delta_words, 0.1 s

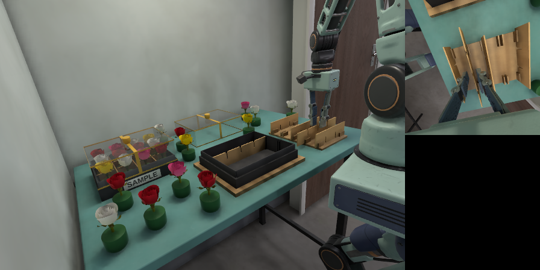R 399 297 792, 0 100 0, -53 0 85, 24. Base. Camera 371, -4 35 93, 99 12 0

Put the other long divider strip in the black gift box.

R down 18 tipaway 0
